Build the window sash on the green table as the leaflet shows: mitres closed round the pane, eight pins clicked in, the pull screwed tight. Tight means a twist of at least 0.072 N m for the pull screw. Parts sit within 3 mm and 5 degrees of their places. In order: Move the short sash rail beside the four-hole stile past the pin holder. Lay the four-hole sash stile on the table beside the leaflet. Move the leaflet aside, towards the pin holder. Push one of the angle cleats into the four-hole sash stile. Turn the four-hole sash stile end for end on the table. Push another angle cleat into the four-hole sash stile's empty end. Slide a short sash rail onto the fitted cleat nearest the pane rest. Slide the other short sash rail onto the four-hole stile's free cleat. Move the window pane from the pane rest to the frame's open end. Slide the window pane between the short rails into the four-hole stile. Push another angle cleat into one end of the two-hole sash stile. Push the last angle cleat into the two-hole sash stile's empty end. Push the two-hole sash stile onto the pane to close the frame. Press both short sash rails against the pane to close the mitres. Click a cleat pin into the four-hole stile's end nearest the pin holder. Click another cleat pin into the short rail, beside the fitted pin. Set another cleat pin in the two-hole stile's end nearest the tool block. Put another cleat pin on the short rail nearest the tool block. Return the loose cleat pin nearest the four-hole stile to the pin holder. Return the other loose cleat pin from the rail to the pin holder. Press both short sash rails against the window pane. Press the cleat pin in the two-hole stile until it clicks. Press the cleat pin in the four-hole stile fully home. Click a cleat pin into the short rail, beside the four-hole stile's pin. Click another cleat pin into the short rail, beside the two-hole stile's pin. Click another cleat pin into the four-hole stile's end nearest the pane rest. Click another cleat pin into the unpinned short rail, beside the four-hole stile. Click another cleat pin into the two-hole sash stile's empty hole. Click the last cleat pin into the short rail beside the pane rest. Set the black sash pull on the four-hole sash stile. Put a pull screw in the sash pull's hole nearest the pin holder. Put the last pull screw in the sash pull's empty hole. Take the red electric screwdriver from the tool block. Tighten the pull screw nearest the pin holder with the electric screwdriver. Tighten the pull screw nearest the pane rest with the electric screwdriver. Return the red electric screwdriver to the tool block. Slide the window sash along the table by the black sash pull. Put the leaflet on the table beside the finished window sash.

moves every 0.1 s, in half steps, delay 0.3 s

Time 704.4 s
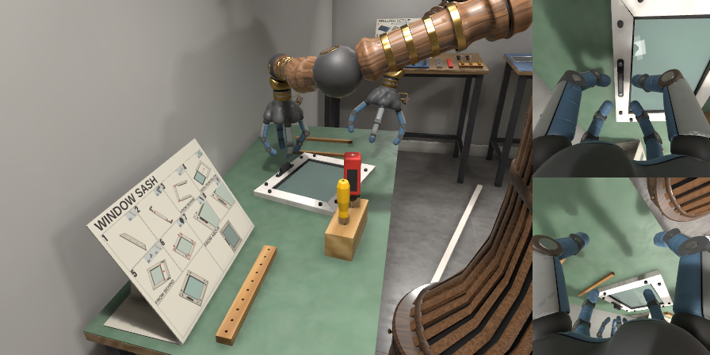C527 R596642605473595486472478407149t500416679i585500679m500584679r416500679e688535677 L511638569501600500598499520058t500539679i539500679m500461679r461500679e540550470

hold
hold
hold
L500518494500502500500t500495500i495500500m500504500r504500500
L497538490
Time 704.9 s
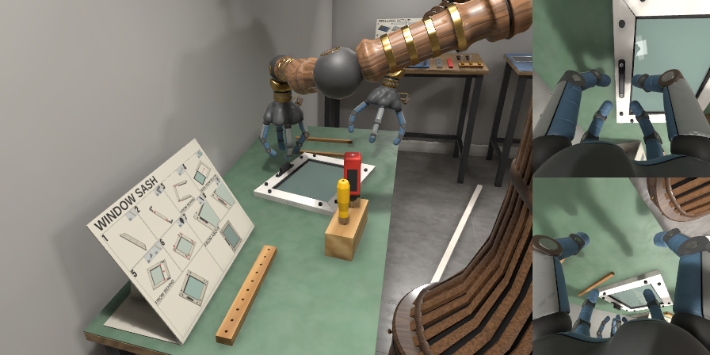C527 R596642605473595486472478407149t500416679i585500679m500584679r416500679e688535677 L511638569500600500598500520058t500539679i539500679m500461679r461500679e540551470

L499546490500502500500t500495500m500504500r504500500
L500542494500502500500t500496500i495500500m500505500r505500500
L500534496500502500500e507510516
L502528498t500497499i495500499m500504499r504500499
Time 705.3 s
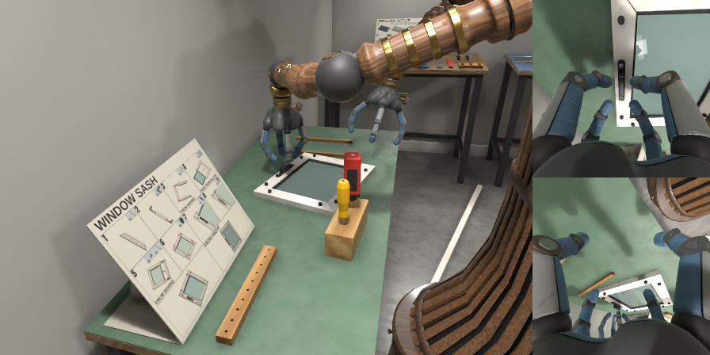C527 R596642605473595486472478407149t500416679i585500679m500584679r416500679e688535677 L510644568500600500598500519051t500534679i535500679m500464679r464500679e541553470

L502514498t500491496i487500494m500512494r512500494
Lt500499499i498500499m500502499r502500499
Lt500496499i494500498m500506498r506500498
Lt500495498i492500497m500508497r508500497
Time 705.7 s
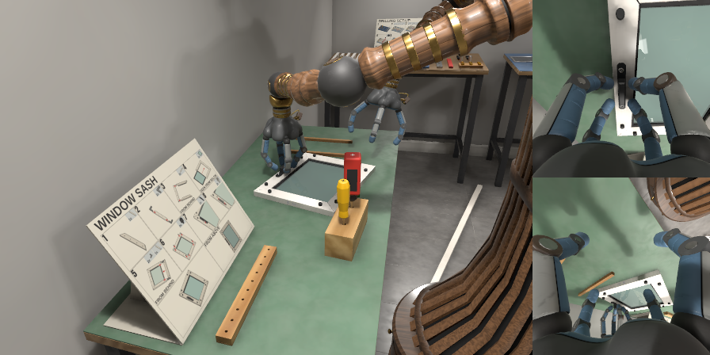C527 R596642605473595486472478407149t500416679i585500679m500584679r416500679e688535677 L510652568501600500598500518042t500530678i530500678m500469678r469500678e543556472

hold
Lt500506503i508500504m500493504r493500504
Li512500505m500489505r489500505
Lt500501503i509500504r491500504
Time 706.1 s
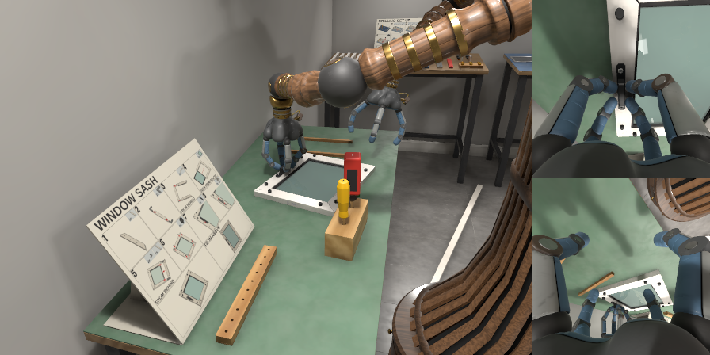C527 R596642605473595486472478407149t500416679i585500679m500584679r416500679e688535677 L510652568500600500598500518025t500523675i521500674m500479674r478500674e543557471

Li502500501m500497501r497500501
Lt500495500i500501500m500499501
Lt500495500
Lt500495500m500499500
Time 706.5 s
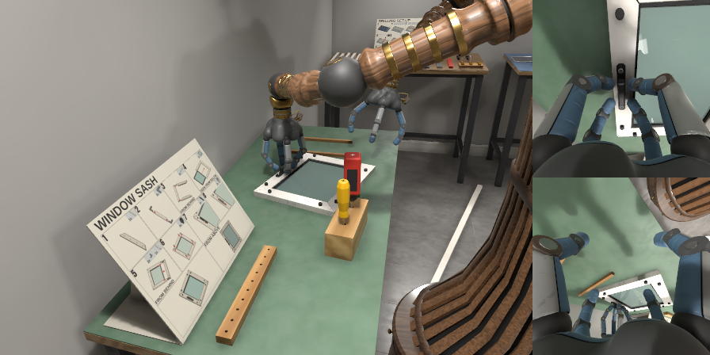C527 R596642605473595486472478407149t500416679i585500679m500584679r416500679e688535677 L510652568500600500598500518038t500527679i530500679m500470678r469500679e543557471

Lt500495500
Lt500497500
Lt500490494i485500493m500516493r515500493
Lt500480487i470500483m500531483r530500483
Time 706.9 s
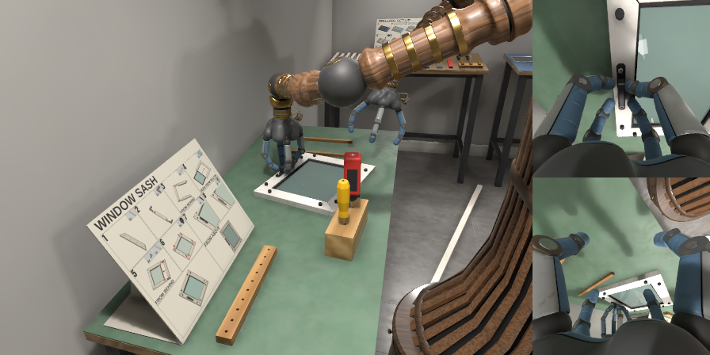C527 R596642605473595486472478407149t500416679i585500679m500584679r416500679e688535677 L510652568500600500598500518033t500521679i529500679m500469679r469500679e543557471

Lt500473481i462500475m500539475r538500475
Li470501479m499528481r525500483
Li474505482m496524484r519496488
L500494498500496500500i475507482m494524484r516494490
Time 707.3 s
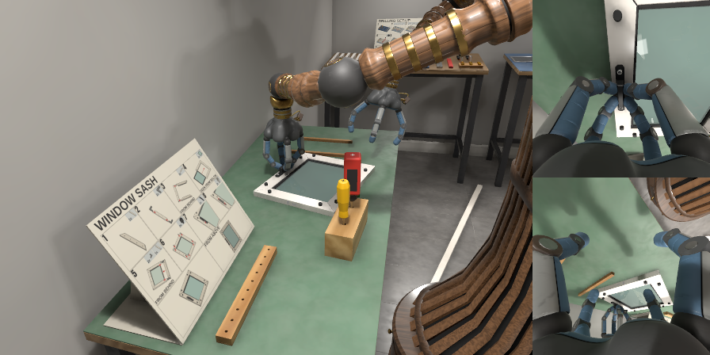C527 R596642605473595486472478407149t500416679i585500679m500584679r416500679e688535677 L510652568500600500598500518014t500516676i519498674m502482673r484502672e543557471

L498494498500490500500i475508482r516493490
L498494498500488500500i475509482
L498494496500486502500
L498494496500486502500t501478484i474510482m492524483r515493490
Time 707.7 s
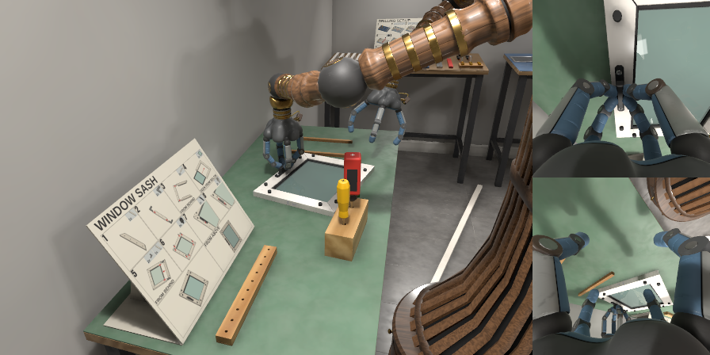C527 R596642605473595486472478407149t500416679i585500679m500584679r416500679e688535677 L510652568501600500598499519012t500515676i517496673m504484672r488504670e543557472

L498494496502486500500
L500494498502486500500t501478484i474511481m490524483r515492490
L500496498500484500500
L502496496500484500500
